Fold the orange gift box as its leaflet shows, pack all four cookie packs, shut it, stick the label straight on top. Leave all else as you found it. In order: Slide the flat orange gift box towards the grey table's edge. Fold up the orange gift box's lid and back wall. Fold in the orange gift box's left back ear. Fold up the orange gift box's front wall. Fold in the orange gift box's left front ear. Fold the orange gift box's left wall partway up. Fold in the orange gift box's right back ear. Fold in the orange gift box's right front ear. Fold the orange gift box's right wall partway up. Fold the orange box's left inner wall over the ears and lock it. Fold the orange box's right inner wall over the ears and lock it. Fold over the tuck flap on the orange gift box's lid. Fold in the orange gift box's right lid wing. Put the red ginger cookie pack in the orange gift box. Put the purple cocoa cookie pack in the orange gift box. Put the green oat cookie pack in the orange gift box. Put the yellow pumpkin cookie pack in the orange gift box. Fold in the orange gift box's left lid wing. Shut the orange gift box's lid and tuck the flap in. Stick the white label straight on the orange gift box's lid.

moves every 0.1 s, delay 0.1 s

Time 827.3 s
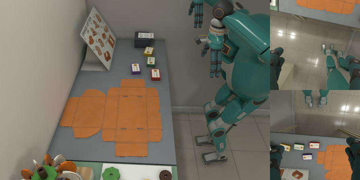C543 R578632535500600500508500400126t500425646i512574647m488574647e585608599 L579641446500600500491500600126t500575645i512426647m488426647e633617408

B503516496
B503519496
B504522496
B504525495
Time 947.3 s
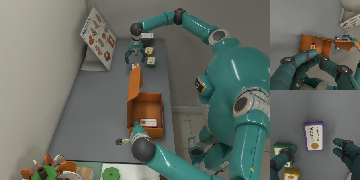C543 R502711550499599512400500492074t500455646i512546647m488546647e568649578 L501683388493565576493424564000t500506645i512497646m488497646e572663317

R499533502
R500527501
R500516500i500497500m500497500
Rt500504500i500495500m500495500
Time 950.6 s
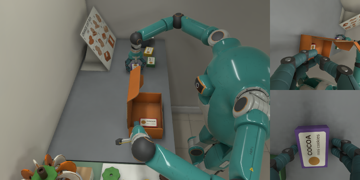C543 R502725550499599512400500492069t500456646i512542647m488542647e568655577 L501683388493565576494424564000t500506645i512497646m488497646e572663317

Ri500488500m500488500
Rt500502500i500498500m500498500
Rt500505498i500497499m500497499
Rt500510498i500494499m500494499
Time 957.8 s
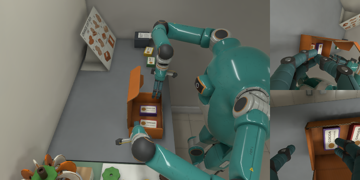C543 R528700474487599502487500401084t500449646i512550647m488550647e539651546 L501683388493565576494424564000t500506645i512497646m488497646e572663317

R501501559500520499500
R501501560500525500500
R499501559500528500500
R498501559500530499500
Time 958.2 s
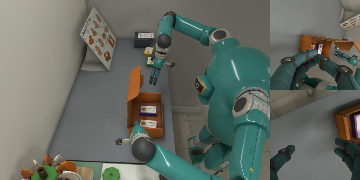C543 R529700499488599505459499409084t500449646i512550647m488550647e556648568 L501683388493565576494424564000t500506645i512497646m488497646e572664317

R498502560501532499500
R498502559501532500500
R498502559500532500500
R498501559500532500500
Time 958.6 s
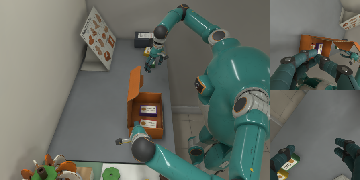C543 R529701525492599510422500437084t500449646i512550647m488550647e576643581 L501683388493565576494424564000t500506645i512497646m488497646e572663317

R498501559500531500500
R498501560501531500500
R498502560501532500500
R498502557500531500500
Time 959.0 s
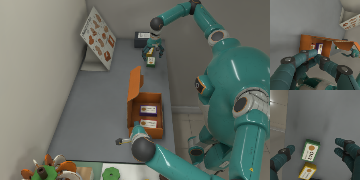C543 R529701551498599512402500480084t500449646i512550647m488550647e592637586 L501683388493565576494424564000t500506645i512497646m488497646e572663317

R499501536500519500500
R500500514501507500500
hold
hold
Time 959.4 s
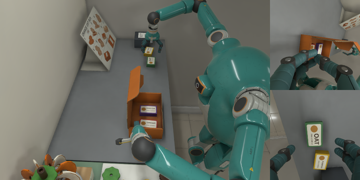C543 R529702568501599512401500510084t500449646i512550647m488550647e597634587 L501683388493565576494424564000t500506645i512497646m488497646e572663317

hold
hold
R500500499
R500501498
hold
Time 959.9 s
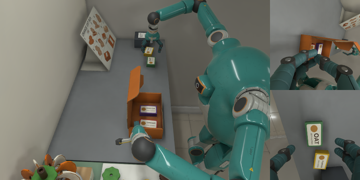C543 R529702567501599513401500510084t500449646i512550647m488550647e597635587 L501683388493565576494424564000t500506645i512497646m488497646e572663317

hold
hold
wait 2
R499518504t500504500i500495500m500496500
R499535508499501500500
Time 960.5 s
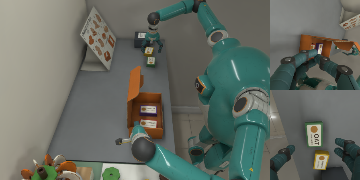C543 R529702567501599513401500510084t500449646i512550647m488550647e597635587 L501683388493565576494424564000t500506645i512497646m488497646e572663317

R499541508i500495500e495510501
R499537505500501500500t500503500i500496500m500496500e494508500
R499532502
R500527500t500502500m500497500
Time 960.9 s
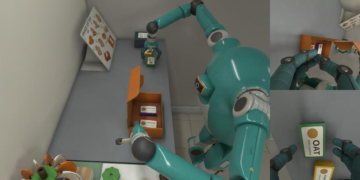C543 R528719570502599512401501512075t500453646i512544646m488545647e594639587 L501683388493565576494424564000t500506645i512497646m488497646e572663317

R501516500t500502500
R500505500i500497500m500498500
Rt500506500i500494500m500494500
Rt500501500i500501500m500499500
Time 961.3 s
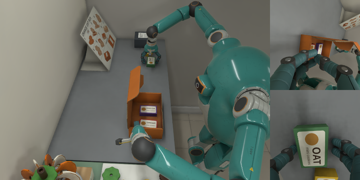C543 R528725570502599512401500512071t500455646i512542646m488543647e593641587 L501683388493565576494424564000t500506645i512497646m488497646e572663317

Rm500501500
hold
hold
hold
Ri500502501
hold
hold
Ri500502500
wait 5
Ri500501500
hold
hold
hold
hold
Ri500500499
hold
hold
Ri500500501
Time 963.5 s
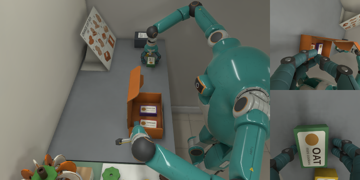C543 R528725570502599512401500511070t500456646i512543646m488543647e593641587 L501683388493565576493424564000t500506645i512497646m488497646e572663317

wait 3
Rt500503500i500497500m500497500
Rt500512500i500488500m500489500
Rm500488500
Rt500511500i500488500m500489500
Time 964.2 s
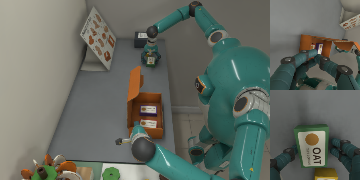C543 R528725570501599512401500511060t500462646i512539647m488538647e593641587 L501683388493565576494424564000t500506645i512497646m488497646e572663317

Rt500502499i500499499m500498499
Rt500506498i500497499m500496499
Rt500510497i500494498m500493498
hold
Rt500511498i500491499m500490498
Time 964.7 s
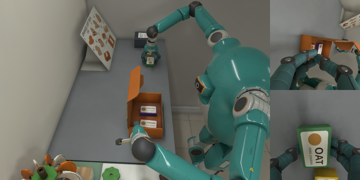C543 R528725570502599512401500511053t500466645i512535646m488535647e593641587 L501683388493565576493424564000t500506645i512497646m488497646e572663317

hold
hold
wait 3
R500498500
R500482500
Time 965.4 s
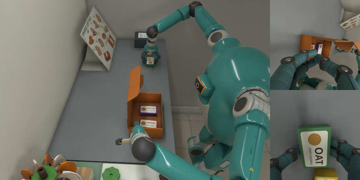C543 R528725570502599512401500511052t500466645i512535646m488534646e593641587 L501683388493565576494424564000t500506645i512497646m488497646e572663317

R499462500
R499450498500498500500
R500448493500496500500
R501462478500489500500
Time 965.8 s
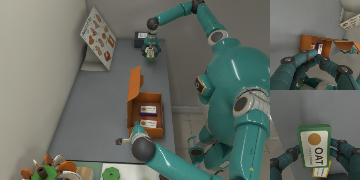C543 R528708569501599512400500510052t500466645i512535646m488534646e596637587 L501683388493565576494424564000t500506645i512497646m488497646e572663317

R501478462500480500500
R501491449500473500500
R502497442500470500500
R502500440500469500500
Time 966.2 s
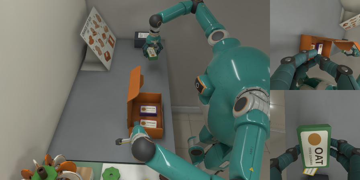C543 R528700551497599512403500478052t500466645i512535646m488534646e593635586 L501683388493565576493424564000t500506645i512497646m488497646e572663317

R502500440500469500500e464511489
R502501440500469500500e460513486
R502500440500469500500e457515482
R502500440500469499500e454516477
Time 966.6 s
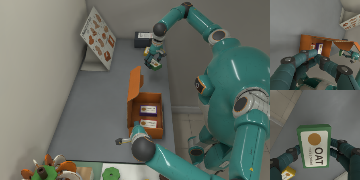C543 R529700525492599510423500436052t500466645i512535646m488534646e578641582 L501683388493565576493424565000t500506645i512497646m488497646e572663317

R502499440500469500500e454513471
R502501439499470500500e454513466
R501500440499472500500e456511461
R500500440500475500500e457509455
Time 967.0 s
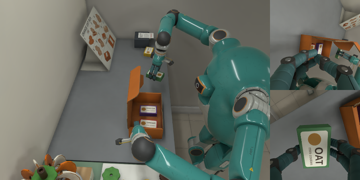C543 R529700499489599505460500408052t500466645i512535646m488534646e558647570 L501683388493565576493424565000t500506645i512497646m488497646e572663317

R499499440500480500500
R497501441500484500500
R495502442499487500500
R486505446499491500500
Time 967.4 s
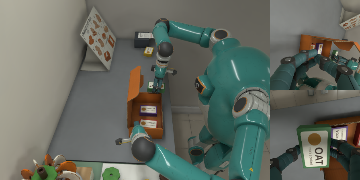C543 R528700473488599502488501401052t500466645i512535646m488534646e540650548 L501683388493565576494424565000t500506645i512497646m488497646e572663317

R477511454499496500500
R477527469
R483541486
R491538497
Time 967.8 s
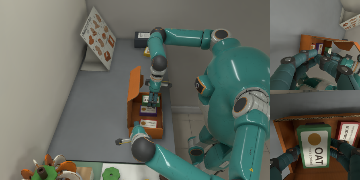C543 R519709456488599501494500400052t500466645i512535646m488534646e533655530 L501683388493565576493424564000t500506645i512497646m488497646e572663317

R497524501
R499511501
hold
hold
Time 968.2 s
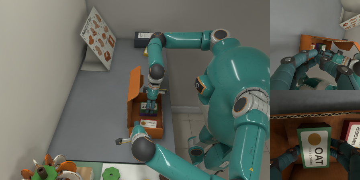C543 R518718456488599501494500400052t500466645i512535646m488534646e533661529 L501683388493565576494424564000t500506645i512497646m488497646e572663317

hold
hold
hold
R500499501
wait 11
Rt500509499i500493499m500492499
Rt500504500i500497500m500497500
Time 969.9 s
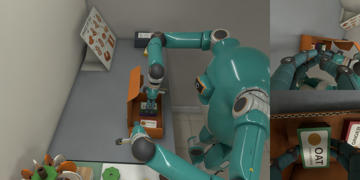C543 R518718456488599501493500400052t500466645i512535646m488534646e533661530 L501683388493565576494424564000t500506645i512497646m488497646e572664317

Rt500499500i500501500m500501500
Rt500498500i500502500m500502500
Rt500497500i500503500m500503500
Rt500497500i500504500m500504500
Rt500489500i500510500m500510500
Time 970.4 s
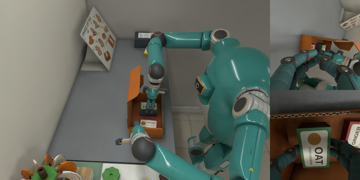C543 R518718456488599501493500400057t500463645i512537646m488537646e533661530 L501683388493565576494424564000t500506645i512497646m488497646e572663317

Rt500487500i500512500m500512500
hold
Ri500506500m500506500
hold
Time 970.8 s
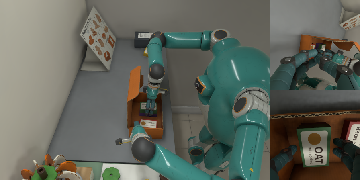C543 R518718456488599501493500400079t500451646i512547647m488547647e533661530 L501683388493565576494424564000t500506645i512497646m488497646e572663317

hold
R501499500
R502490500500499500500
R503479500
R508467504
